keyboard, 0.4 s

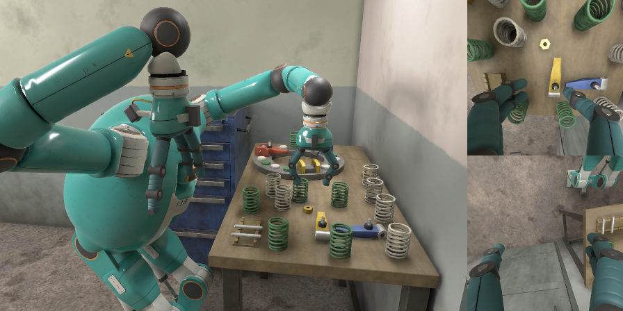R -98 218 519, 0 100 0, 30 0 95, 126, tips 0 -75 146, 12 74 147, -12 74 147. L 203 349 846, 0 100 0, 98 0 -21, 57, tips 0 38 145, 12 -36 147, -12 -36 147. Base. Camera 1287, -1 31 95, 100 2 0

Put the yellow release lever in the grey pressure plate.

B 36 -5 -0.1
